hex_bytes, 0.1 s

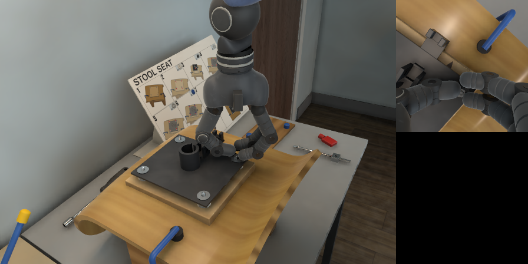R 49 395 528, 1 100 0, 100 -1 -1, 0, tips 0 -13 158, 15 6 158, -15 12 160. Base. Camera 625, -4 54 84, 100 7 0

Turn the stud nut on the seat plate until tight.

8058158007FA7F9A3BFFF800800800800800800800800800800800800
